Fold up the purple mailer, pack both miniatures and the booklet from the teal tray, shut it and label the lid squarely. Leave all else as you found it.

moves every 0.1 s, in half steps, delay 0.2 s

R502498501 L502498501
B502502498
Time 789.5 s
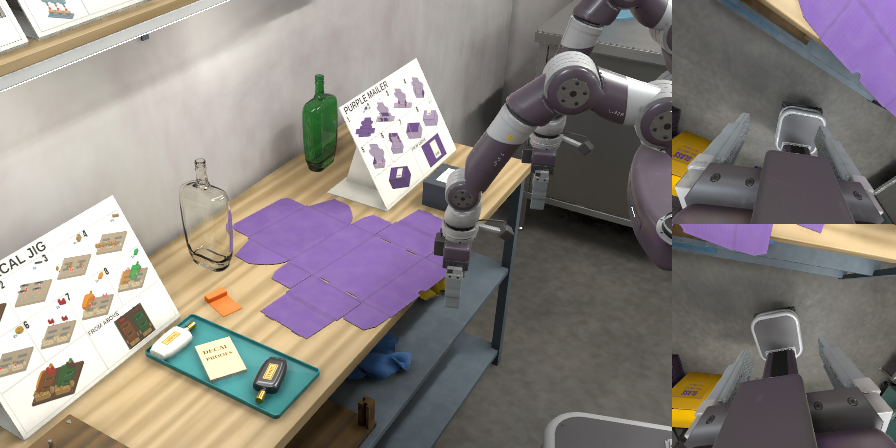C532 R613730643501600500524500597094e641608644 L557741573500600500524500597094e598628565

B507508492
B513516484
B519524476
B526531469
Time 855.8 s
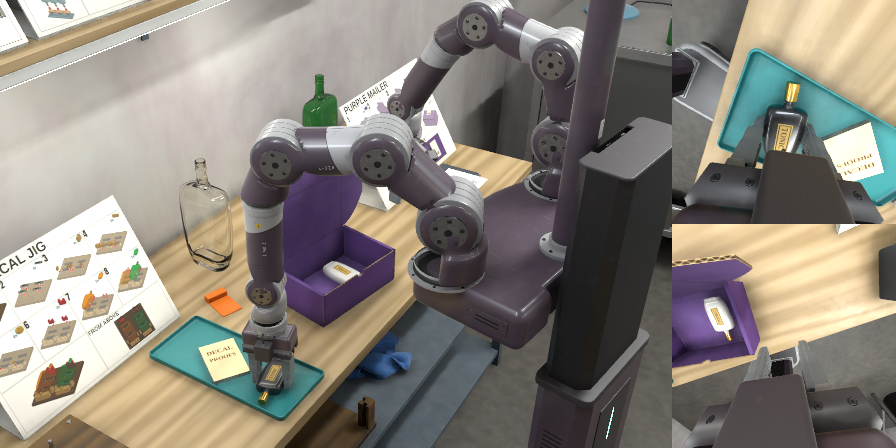C532 R536733649500600500568500573041e571620623 L466771540500600500404500527054e477645538

L502458501
L502418501
L501404503
L503410505500502500500
L499426516500516500500
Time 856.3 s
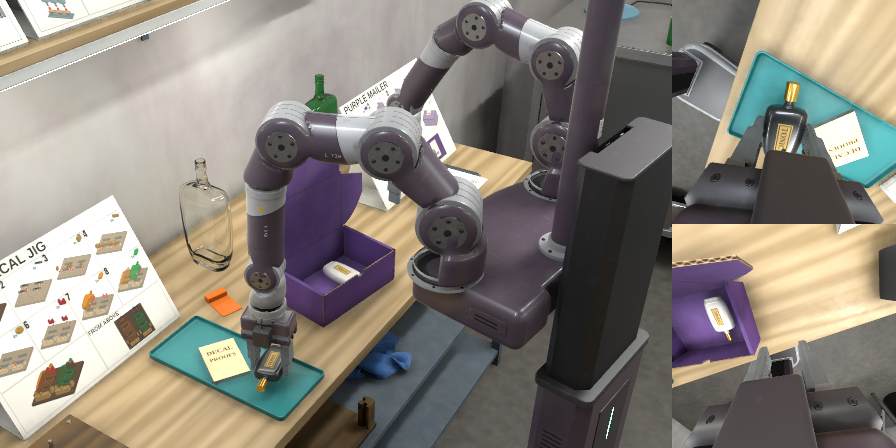C532 R536733649500600500568500573041e571620623 L466758541500600500404500527054e482633537

L495444530499532497500
L493466542499554497500
L490480549500572500500
L491488556502578501500
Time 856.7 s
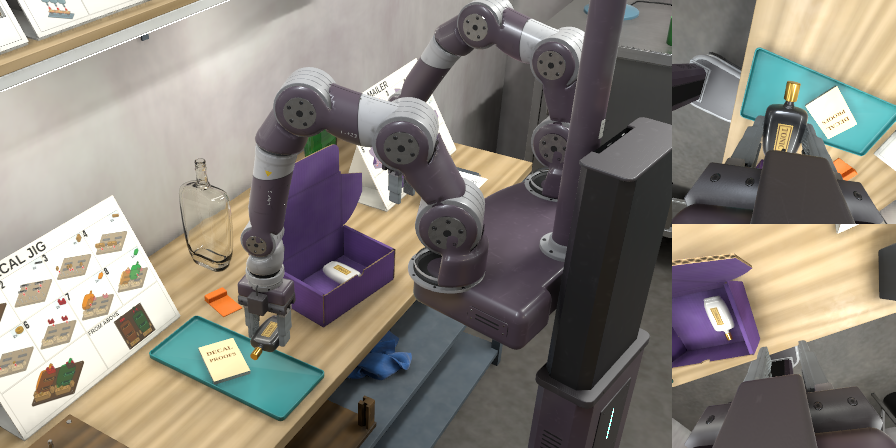C532 R536733649500600500568500573041e571620623 L465745548500600499417501555054e488623540

L489492560502578501500
L491494560500578500500
L493494561500578500500
L498494560502578501500
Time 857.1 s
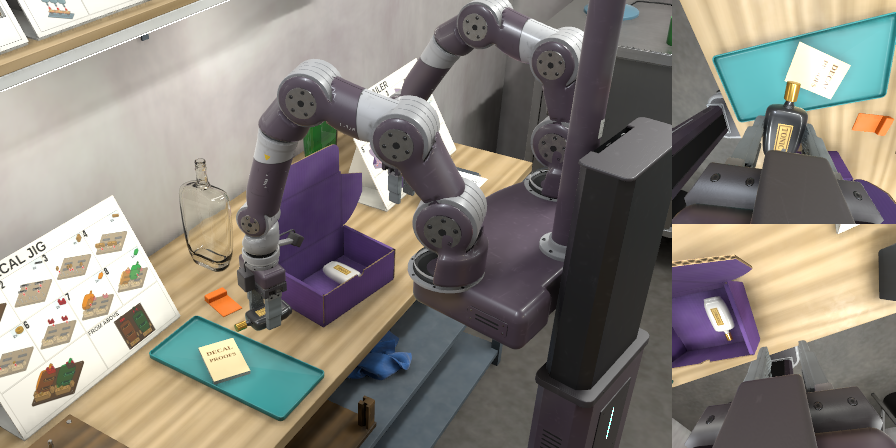C532 R536733649500600500568500573041e571620623 L462744560500600499456501590054e489624548

L504496560503576499500
L515496570500568500500
L533498582500558500500
L553498589502550501500
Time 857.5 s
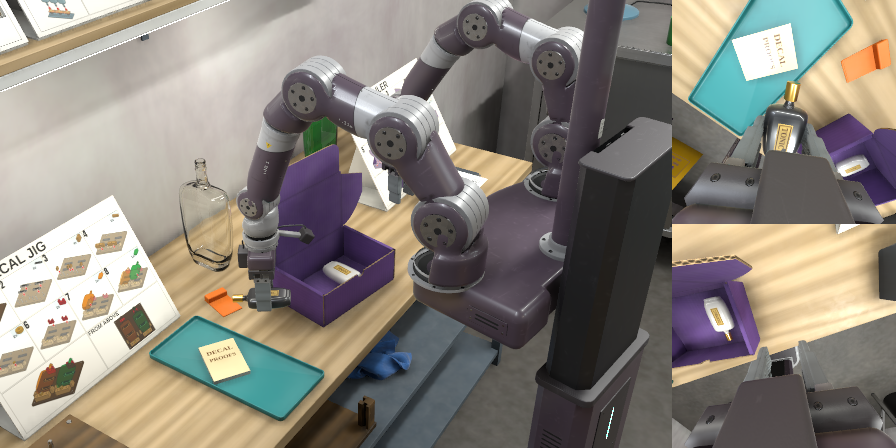C532 R536733649500600500568500573041e571620623 L464744576500600499517501599054e492625557

L569500592503544499500
L576500591501542498500
L578500592501542498500
L578502590503542499500
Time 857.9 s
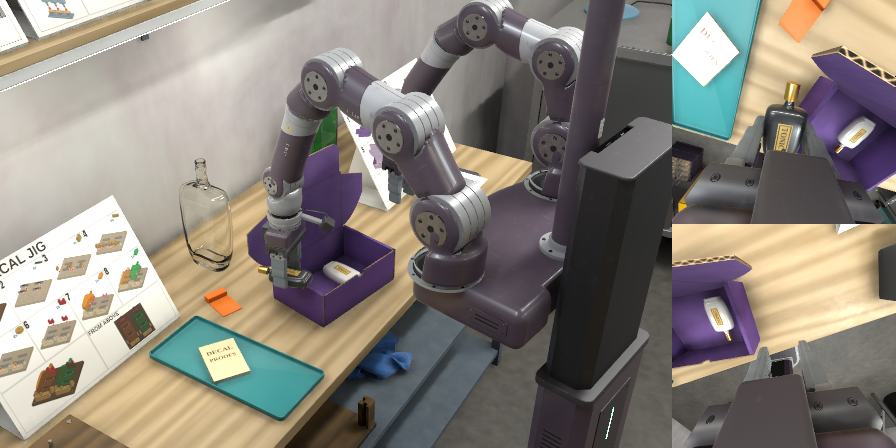C532 R536733649500600500568500573041e571620623 L477744594500600499546501589054e501626570

L574502585503540499500
L546500553503524499500
hold
hold
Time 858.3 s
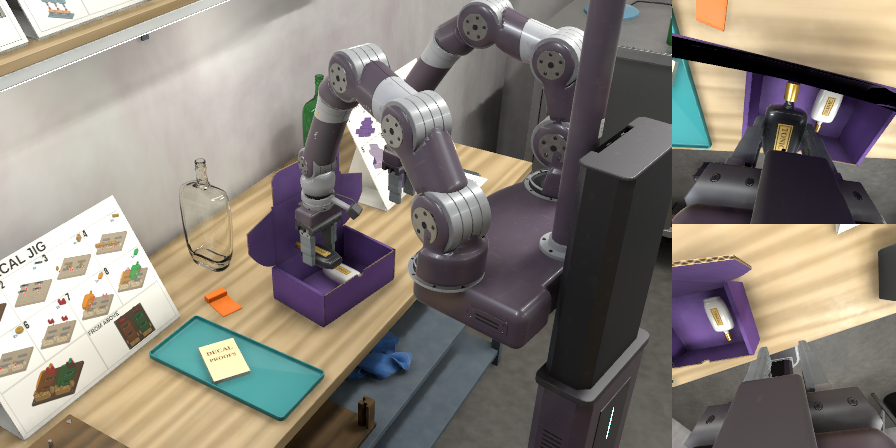C532 R536733649500600500568500573041e571620623 L491745611500600500568500573054e510628580

hold
L501496498
hold
hold
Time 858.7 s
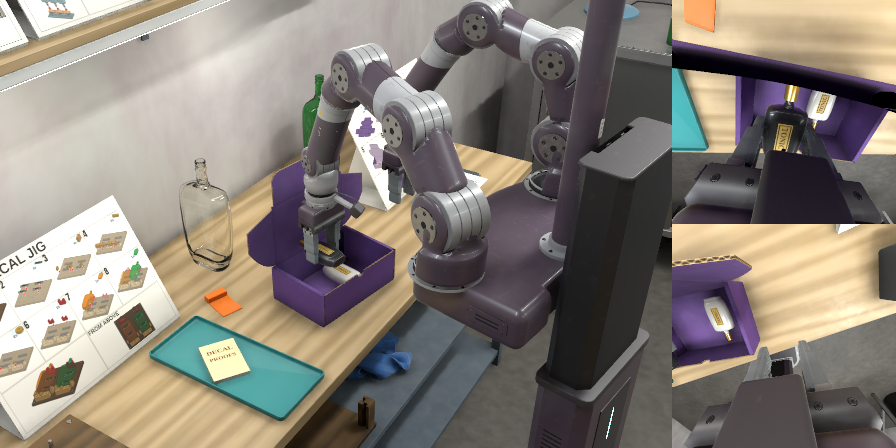C532 R536733649500600500568500573041e571620623 L491745611500600500568500573054e510628580

hold
L501496498
hold
hold
hold
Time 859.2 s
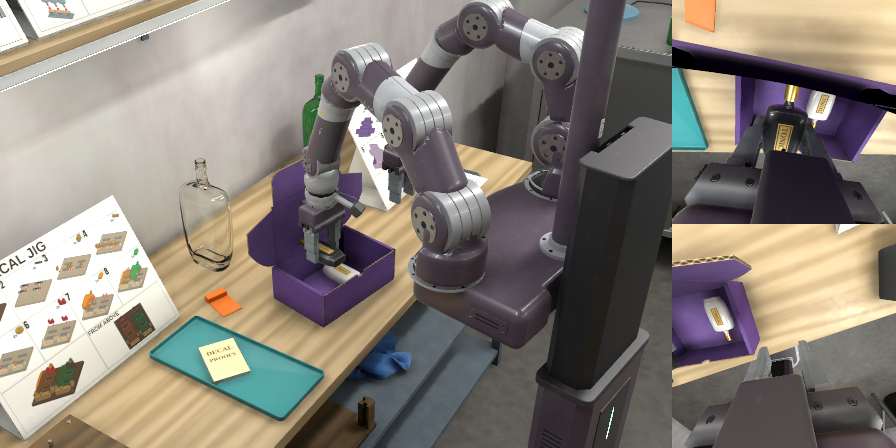C532 R536733649500600500568500573041e571620623 L491744611500600500568500573054e510628580

L500532500
L500564500
L500576500
L500576500
